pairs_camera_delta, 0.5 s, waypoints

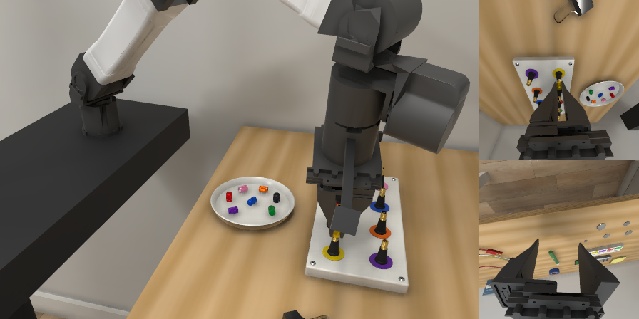R -194 273 162, 43 78 45, 41 -61 67, 75. L 118 83 517, 4 71 70, -99 -8 14, 9. Camera 392, -1 -86 -50

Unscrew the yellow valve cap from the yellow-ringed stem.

R: position x=+0 y=+0 z=+0 | L: position x=+0 y=+0 z=+0 rotation rx=-0.1 ry=+4.9 rz=+2.8 grip=+15
